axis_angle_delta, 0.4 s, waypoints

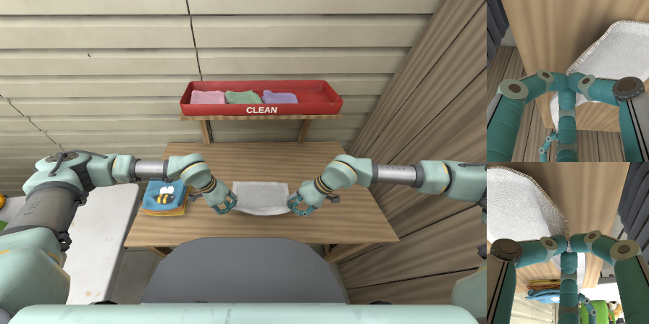R 389 -191 123, 0 38 -93, -81 54 22, 3, tips 0 -9 142, 8 5 143, -8 6 143. L 391 54 124, -1 -37 -93, 82 53 -22, 0, tips 0 8 143, 6 -4 143, -5 -4 142. Base. Head 0 48. Camera 105 -1 699, 67 0 -75, 0 -100 0

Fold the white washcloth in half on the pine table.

right position: -1.6 0.0 -1.2; rotation: 0.00 1.00 -0.02 0.8; gripper: 2.9; thumb: 0.0 2.4 -1.7; index: -3.0 -1.8 -3.0; middle: 3.1 -1.9 -2.9
left position: -1.6 0.0 -1.2; rotation: 0.00 1.00 0.00 0.7; gripper: 3.1; thumb: 0.0 -2.4 -1.7; index: -3.1 1.8 -3.1; middle: 2.9 1.8 -2.9
base: 0.0 0.0 0.0
